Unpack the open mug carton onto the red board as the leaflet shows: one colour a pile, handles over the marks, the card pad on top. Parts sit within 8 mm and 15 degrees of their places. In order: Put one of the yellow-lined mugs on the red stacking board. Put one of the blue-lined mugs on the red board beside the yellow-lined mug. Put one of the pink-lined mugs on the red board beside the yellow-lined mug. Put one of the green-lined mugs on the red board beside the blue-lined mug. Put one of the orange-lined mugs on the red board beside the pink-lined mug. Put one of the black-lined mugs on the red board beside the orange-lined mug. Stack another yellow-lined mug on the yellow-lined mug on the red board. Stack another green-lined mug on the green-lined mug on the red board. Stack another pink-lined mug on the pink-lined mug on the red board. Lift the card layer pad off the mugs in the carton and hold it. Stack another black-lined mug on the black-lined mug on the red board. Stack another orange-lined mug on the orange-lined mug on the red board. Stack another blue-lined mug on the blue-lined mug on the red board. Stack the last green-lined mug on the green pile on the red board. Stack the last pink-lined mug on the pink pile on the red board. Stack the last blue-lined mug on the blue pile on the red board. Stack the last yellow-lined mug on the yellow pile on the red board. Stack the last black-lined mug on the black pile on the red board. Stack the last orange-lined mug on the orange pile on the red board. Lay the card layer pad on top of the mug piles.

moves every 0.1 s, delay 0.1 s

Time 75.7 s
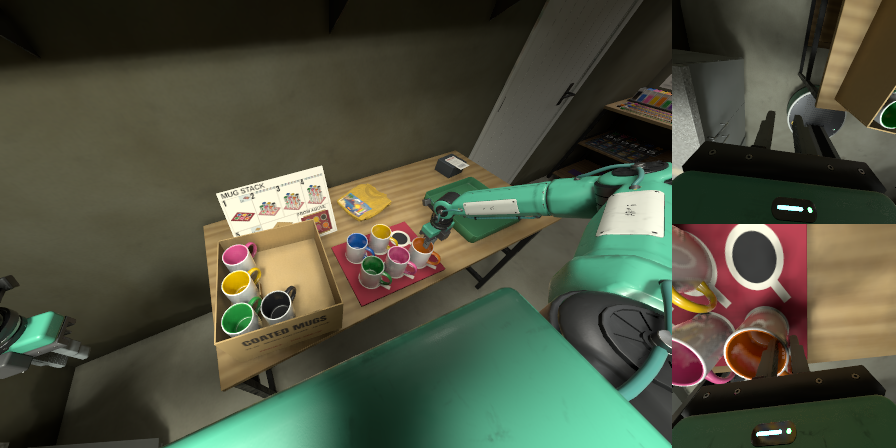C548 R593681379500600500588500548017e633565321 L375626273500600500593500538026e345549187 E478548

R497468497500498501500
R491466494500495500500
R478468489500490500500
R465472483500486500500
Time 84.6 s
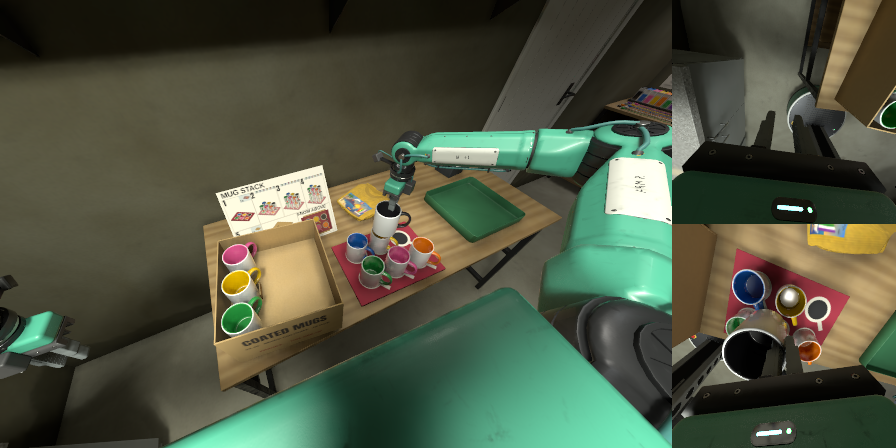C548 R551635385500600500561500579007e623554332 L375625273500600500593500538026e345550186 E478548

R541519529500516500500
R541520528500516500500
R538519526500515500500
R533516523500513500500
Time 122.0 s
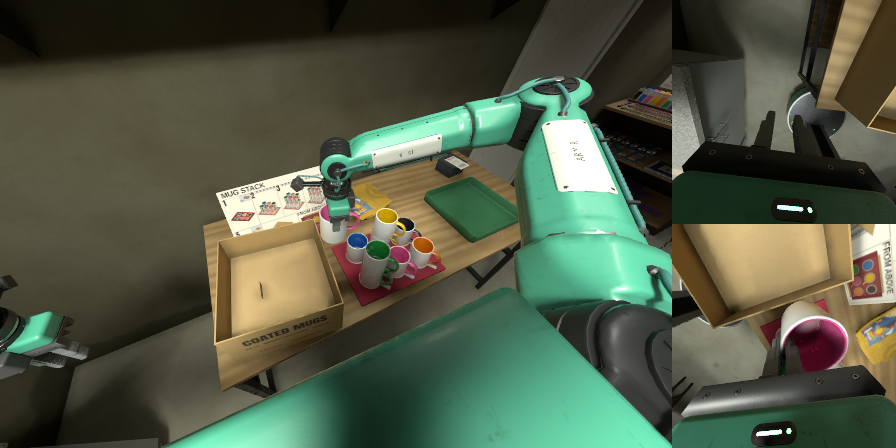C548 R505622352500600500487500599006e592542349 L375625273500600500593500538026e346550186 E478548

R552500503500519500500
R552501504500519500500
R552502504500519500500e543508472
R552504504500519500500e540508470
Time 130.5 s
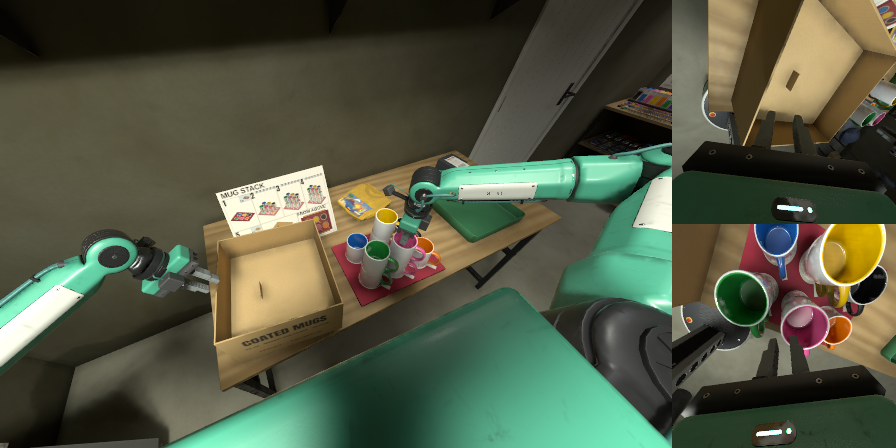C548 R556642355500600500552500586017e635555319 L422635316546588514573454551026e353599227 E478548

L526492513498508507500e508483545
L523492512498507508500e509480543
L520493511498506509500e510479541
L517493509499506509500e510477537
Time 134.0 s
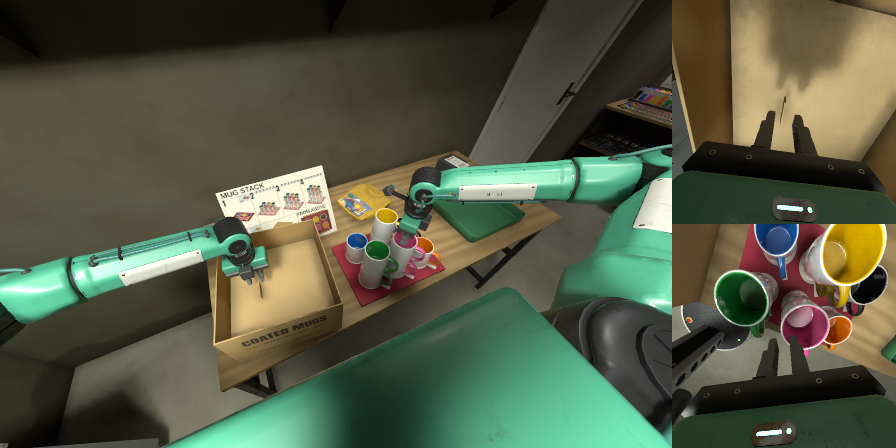C548 R555642355500600500552500586017e635556319 L439662331500600500595500531026e370583274 E478548

L500525499e506510502
L500517499
L500508499
hold
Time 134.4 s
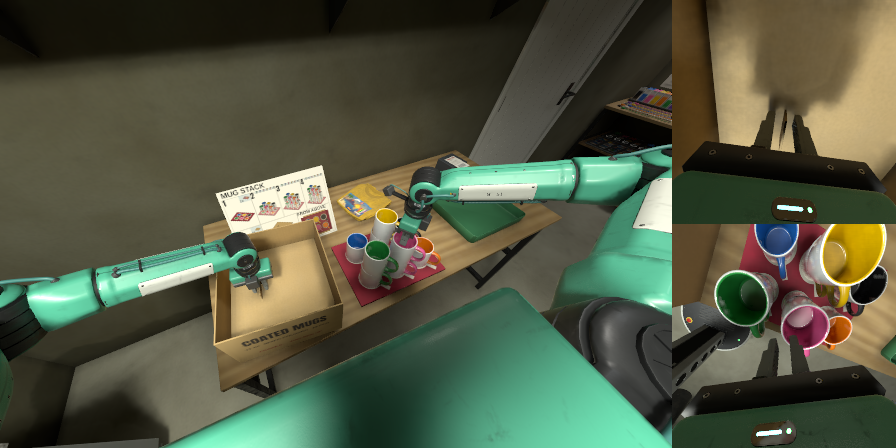C548 R555642355500600500552500586017e635556319 L440674331500600501595500530026e373588274 E478548

L499502498500500500474
hold
hold
hold
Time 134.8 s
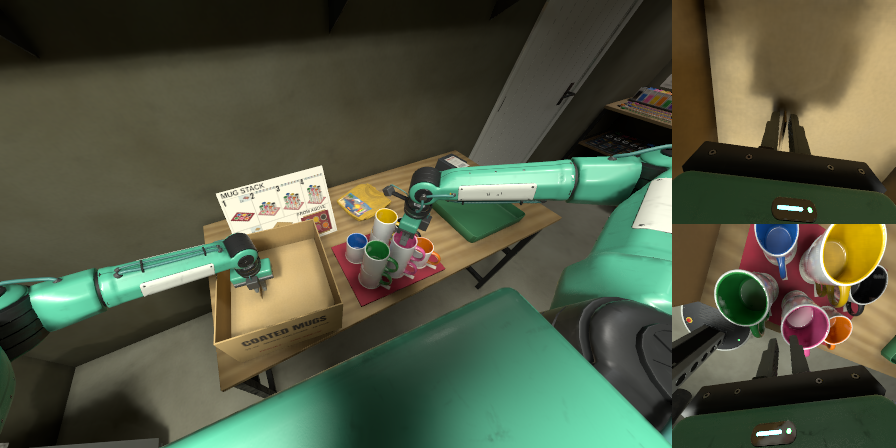C548 R555642355500600500552500586017e635556319 L439674331500600501595500530003e373589274 E478548

hold
hold
L499497498
L499489498499500500500
L499477499
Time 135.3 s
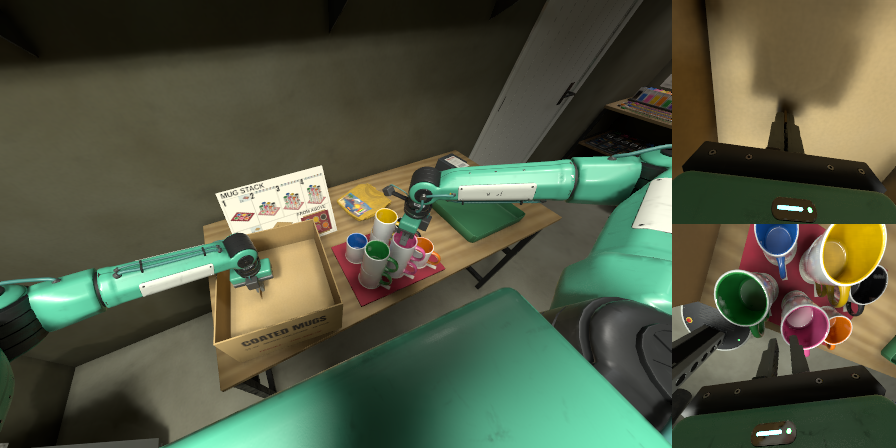C548 R555642355500600500552500586017e635556319 L439673331500600500595500530002e373589274 E478548

L500467499
L500457499
L500450499e492473501
L499447499
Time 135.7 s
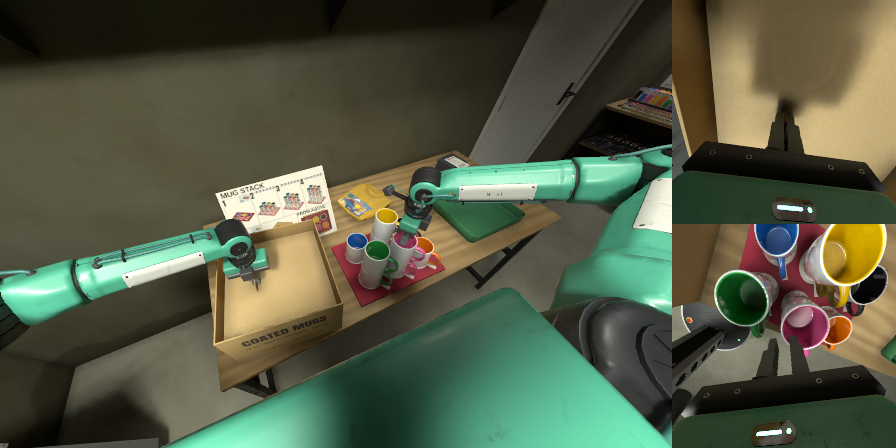C548 R555642355500600500552500586017e635556319 L439658331500600500595500530002e370583274 E478548

L498446499
L495448497500499500500
L490450496
L483455493500499500500e488476489
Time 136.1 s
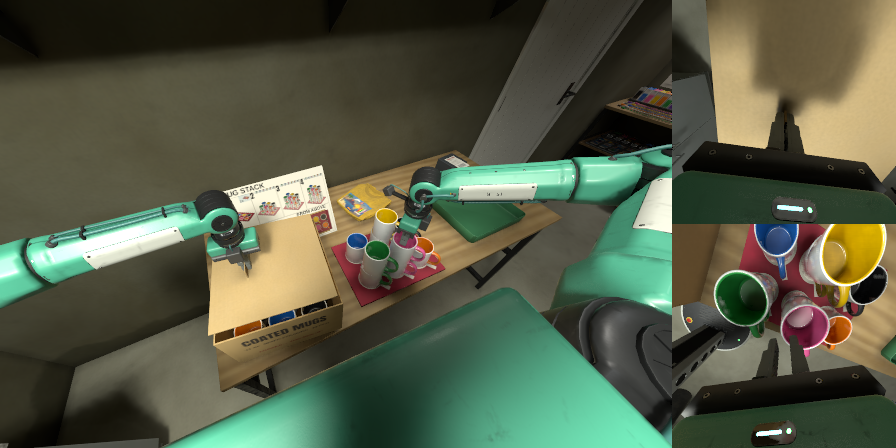C548 R555642355500600500552500586017e635556319 L438636331500600500595500531002e367571273 E478548

L477460491e485477484
L470466489500499500500e482480478
L465471488
L459477486500498500500
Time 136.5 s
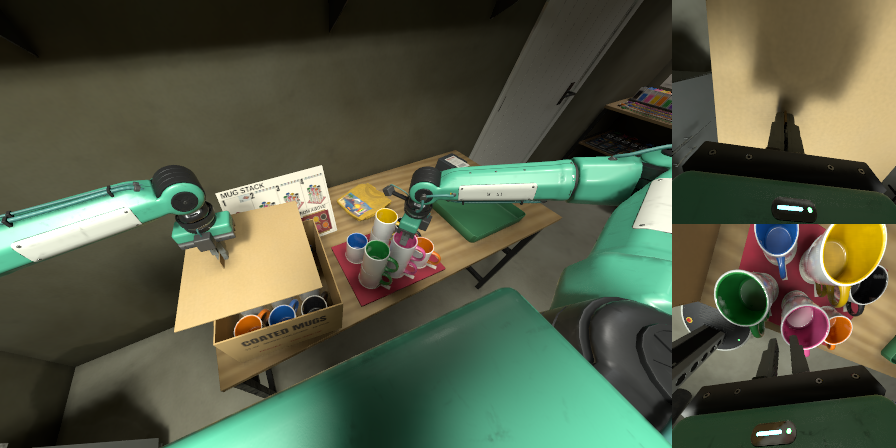C548 R555642355500600500552500586017e635556319 L428620327500600500595500532002e360561266 E478548

L454483483
L450488482500498500500
L448492482
L449496482499499500500e484498460
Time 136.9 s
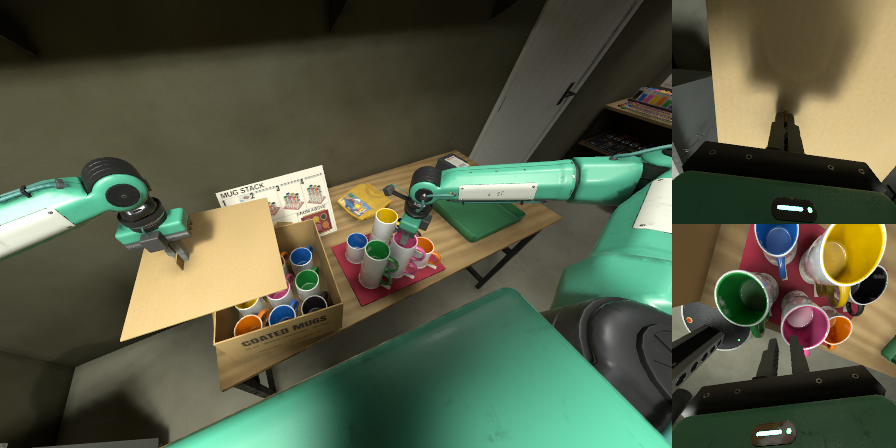C548 R556642355500600500552500586017e636556319 L411614322500600500594500534002e351558250 E478548

L449498482499499500500e487498462
L449499482500498500500e489499462
L449500482e491500463
L449500482e493500465
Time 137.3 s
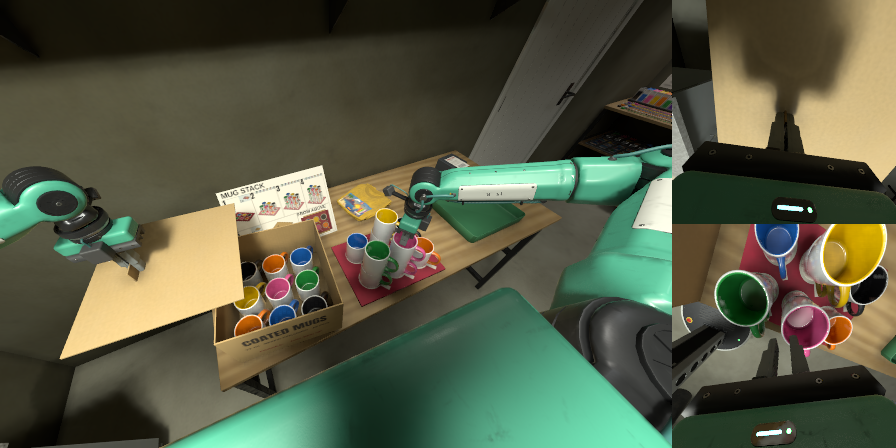C548 R556642355500600500552500586017e636556319 L387613313500600500593500536002e345558233 E478548

L449500482500499500500e495501469
L449500482500498501500e496501470
L450499483e498499474
L450499482500499500500
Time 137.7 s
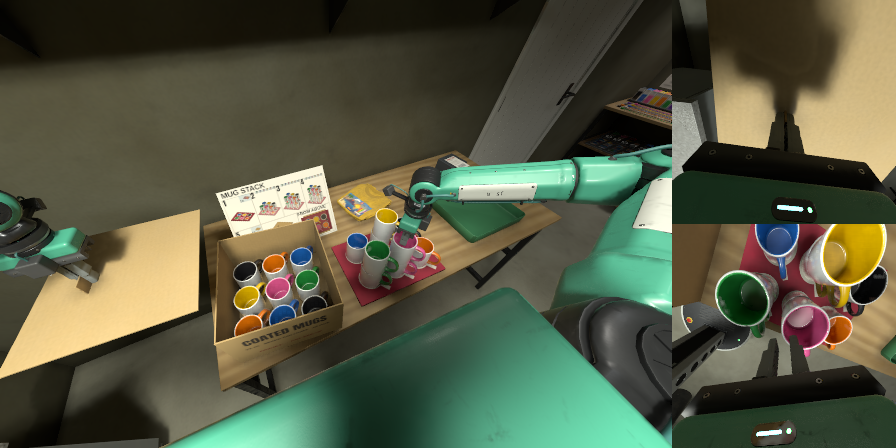C548 R556642355500600500552500586017e636556319 L365613306500600500593500538002e343558218 E478548

L450499482500498500500
L452500483
L456500485
L466500488
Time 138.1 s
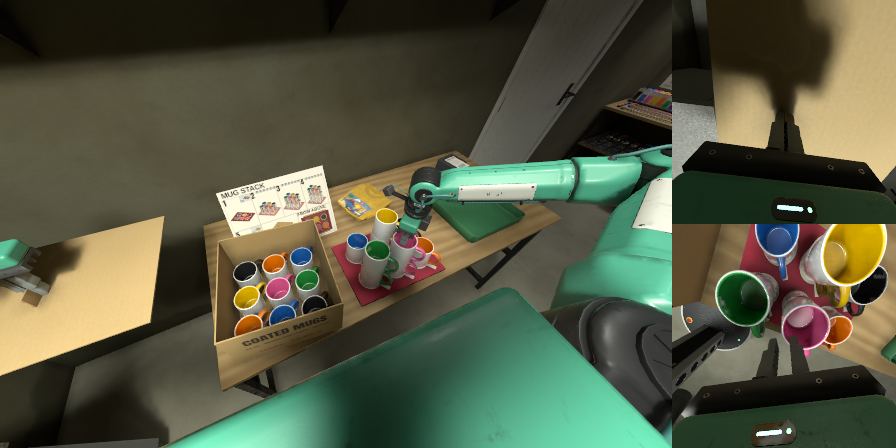C548 R556642355500600500552500586017e636556319 L344614299500600500592500539002e342558207 E478548

L477499491500499500500
L488498495
hold
hold
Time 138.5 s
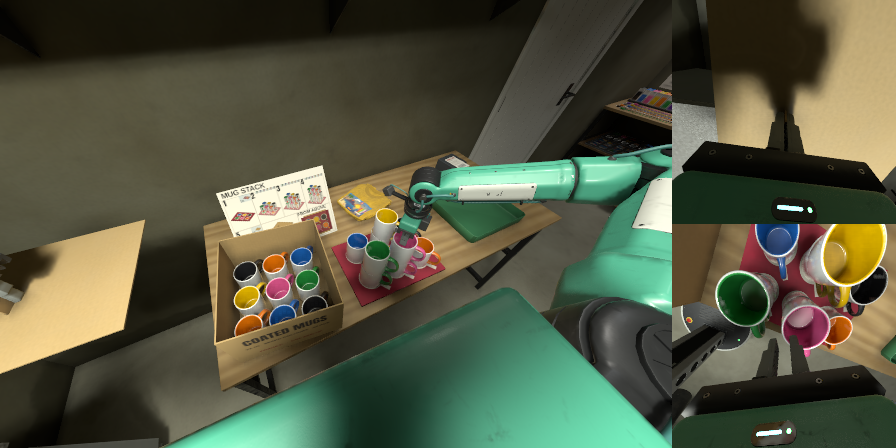C548 R556642355500600500552500586017e636556319 L335614296501600500592500540002e343559204 E478548

hold
L501499499
hold
L502499499
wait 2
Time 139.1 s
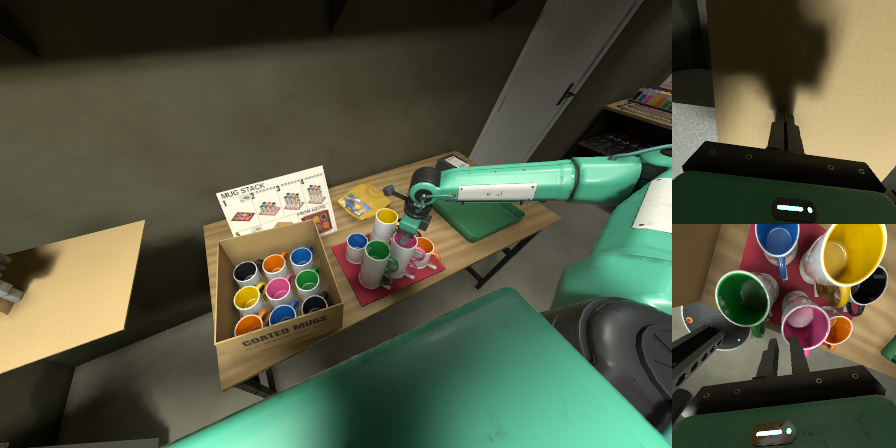C548 R556642355500600500552500586017e636556319 L335614296500600500592500540002e342559204 E478548

hold
R490499497500496500500
R478500494500492500500
R465500492500488500500
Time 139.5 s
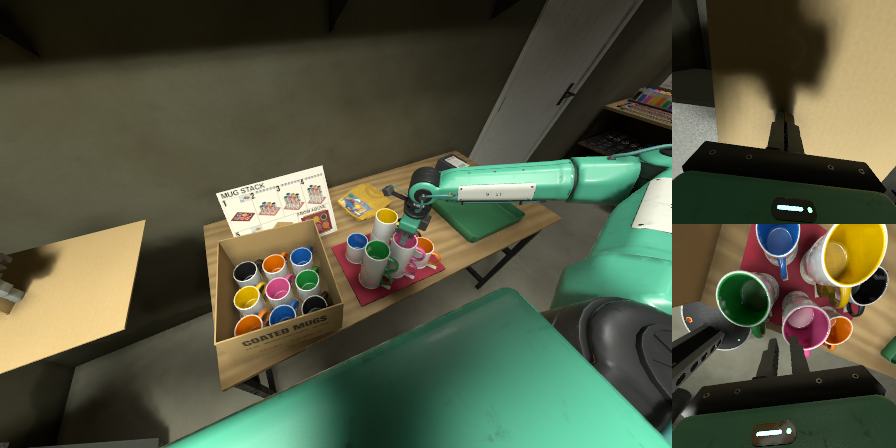C548 R554642355500600500550500587017e635556320 L336614297500600500592500540002e342559204 E478548

R457500489500484500500
R451500487500482500500e460494536
R450500485501481500500e457494535
R450500483501480500500e454497533
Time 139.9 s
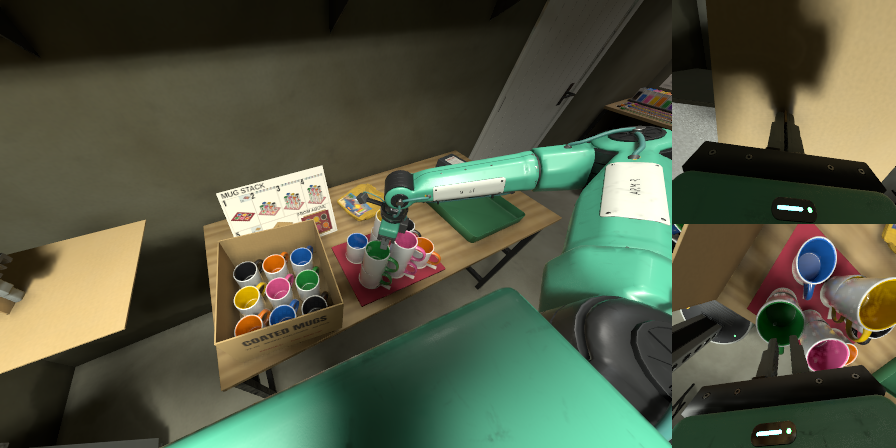C548 R537643351500600500530500595017e622554333 L336614297500600500592500540002e342559204 E478548

R450500481500480500500e450499531
R451500480500481501500e450499527
R452501478500481501500e449499524
R453500476500481501500
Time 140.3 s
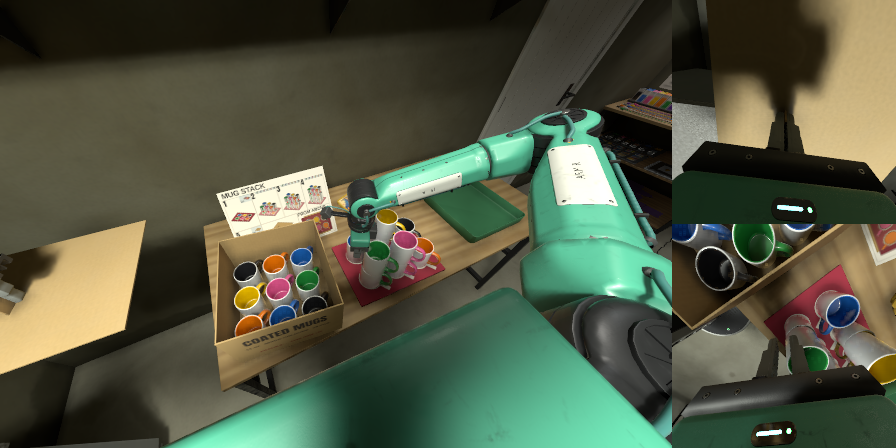C548 R515643344500600500502500600017e602553346 L336614296500600500592500540002e343559204 E478548

R453499475500481500500
R455501473500481500500
R457502473500481501500
R463507475500483501500e452506507
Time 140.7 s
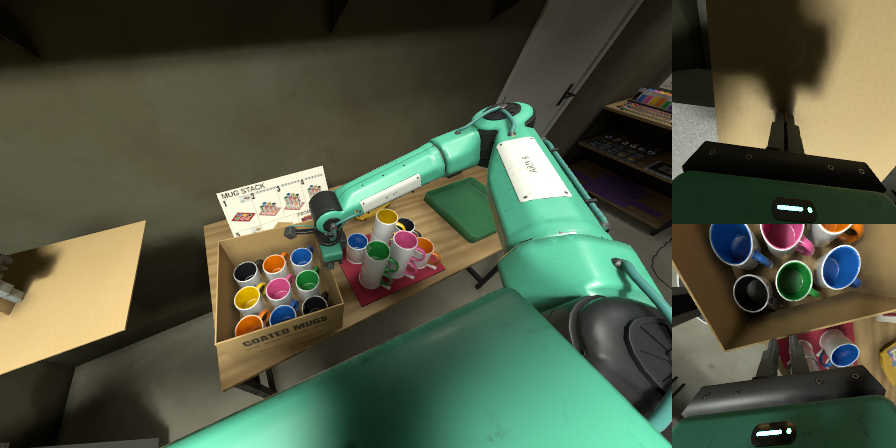C548 R495644334501600500474500596017e579554354 L336614296500600500592500540002e343559204 E478548

R471513479500485500500e459507505 Le499500503
R479522485500486500500e468514503
R486530489500486501500e475520501 Le499499503
R494538494500486501500e484523500
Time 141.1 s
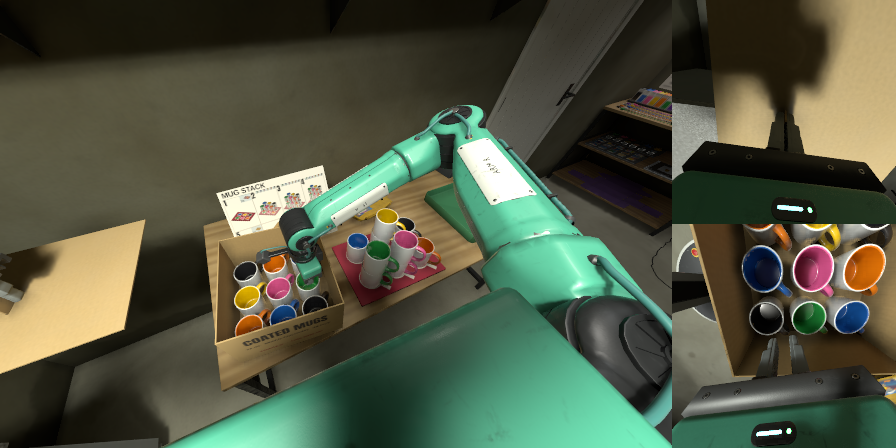C548 R482649325500600500452500588017e562557356 L336614296500600500592500540002e343559204 E478548

R498539498500485501500
R501533499500488500500
R501524499500491500500
R501512499
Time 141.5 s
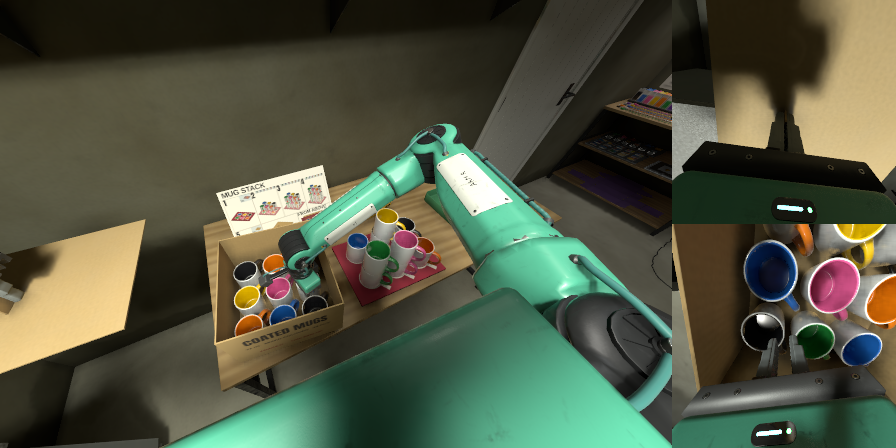C548 R480665323500600500435500576017e556566355 L336613296500600500592500540002e343558204 E478548

hold
hold
hold
hold
hold
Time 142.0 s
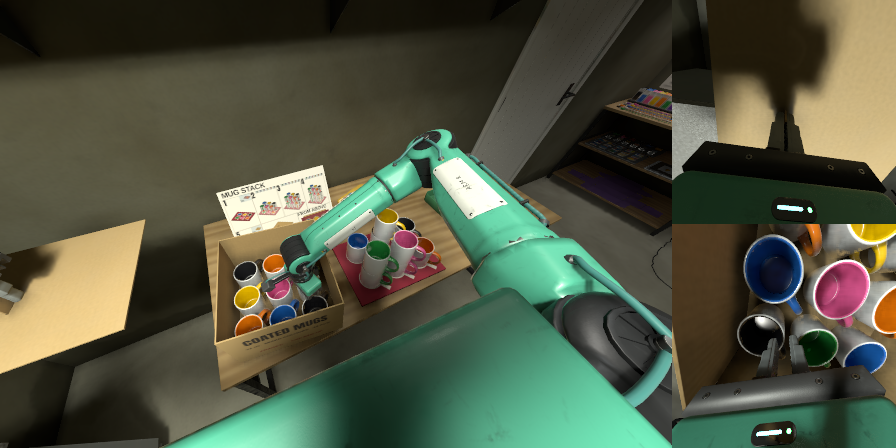C548 R480668323500600500432500573017e555568355 L336613296500600500592500540002e343558204 E478548

hold
R502499500
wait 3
R501510498500497500500
R501521496500495500500
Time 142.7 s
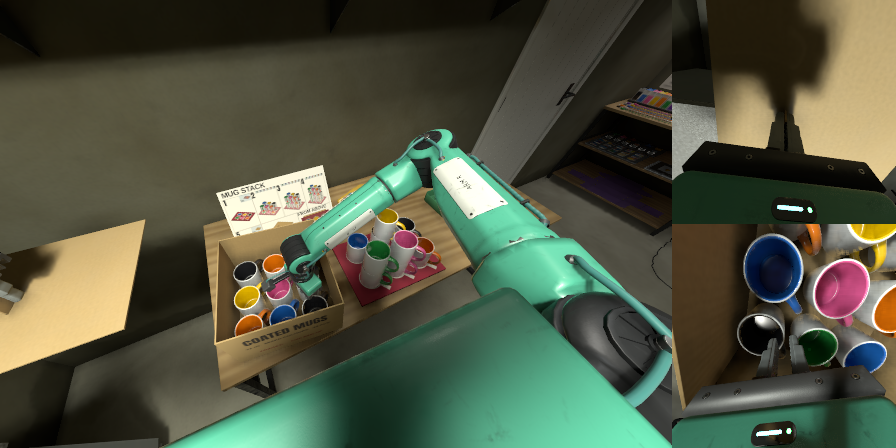C548 R480668324500600500432500574017e555568355 L336613296500600500592500540002e343558204 E478548

R501528496
R500528499
R501523499
R502515499e495508498
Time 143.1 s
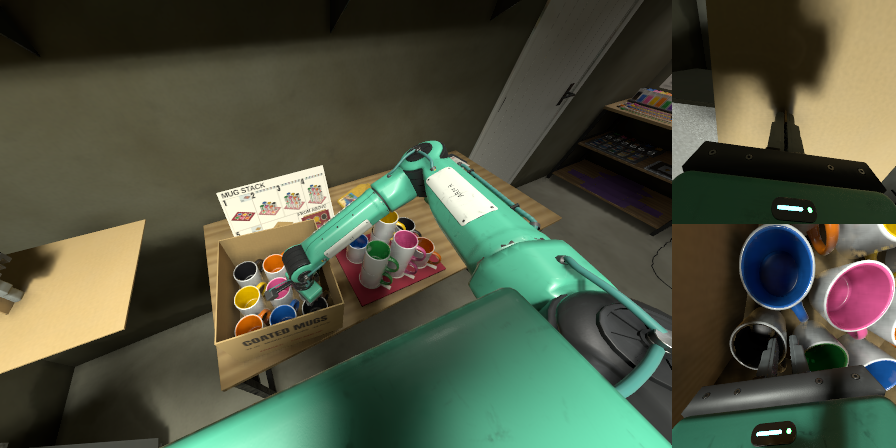C548 R480678323500600500429500570017e553575354 L336614296500600500592500540002e343558204 E478548

R502508499
R501502500
hold
R501499500500499500483
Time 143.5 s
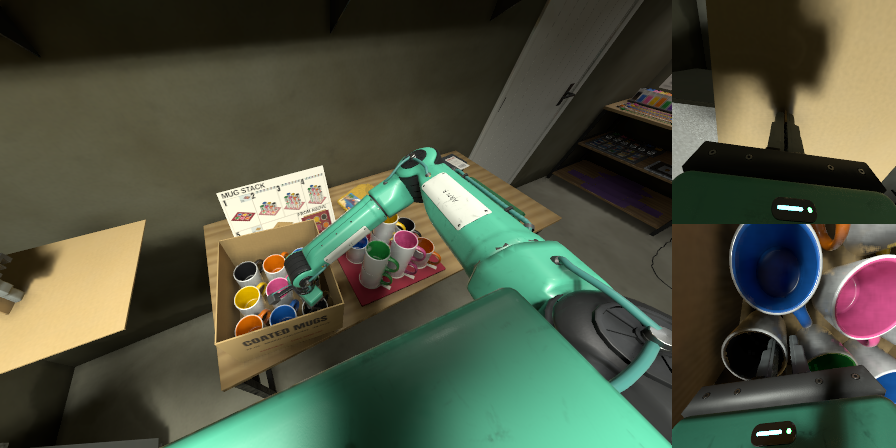C548 R480683323500600500429500570017e552578354 L336614296500600500592500540002e343558204 E478548

hold
hold
hold
hold
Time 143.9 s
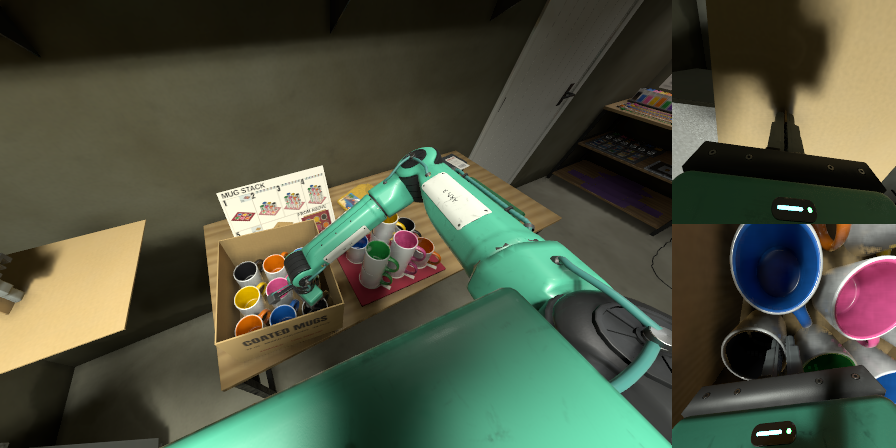C548 R480683323500600499428501570007e552578354 L336614296500600500592500540002e343558204 E478548

hold
R501490499501501501500
R501479499502501501500
R501465500
R501455499
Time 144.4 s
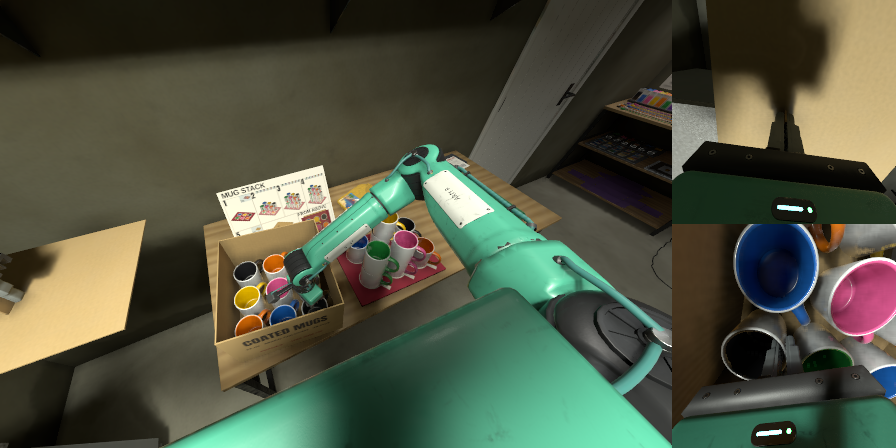C548 R480681322500600500429500570007e553575354 L336614296500600500592500540002e343558203 E478548

R501447499e507465504
R501445499
R502444500
R502444499
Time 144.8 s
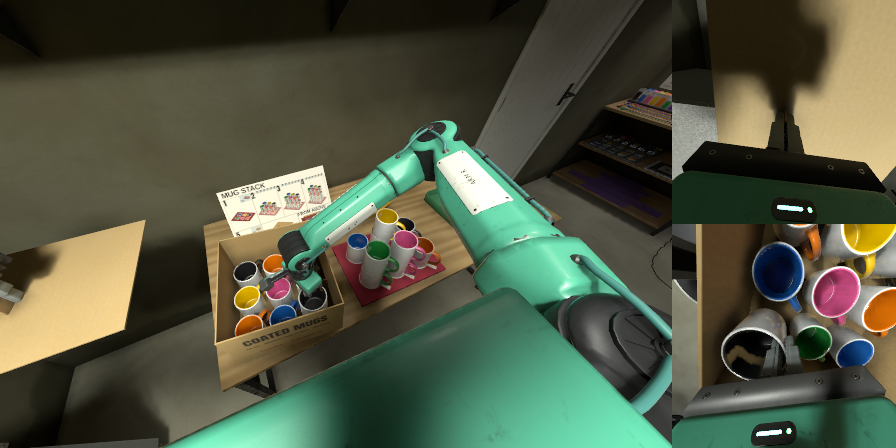C548 R480659323499600501429499570007e556562356 L336614296500600500592500540002e343558203 E478548

R502444499e510465499
R502446500e508467497
R505453502500503500500e513473497
R510462506500507500500e519479497
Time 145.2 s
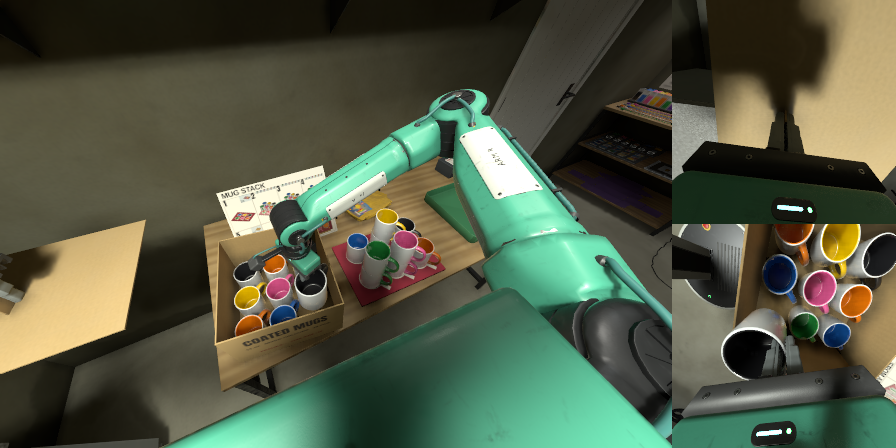C548 R480636323500600501429499570007e561548355 L336614296500600500592500540002e343558203 E478548

R521472517500512500500e531485496
R533480526500516500500e542490493
R541488532500518500500e550496491
R544494534500519500500e551501489
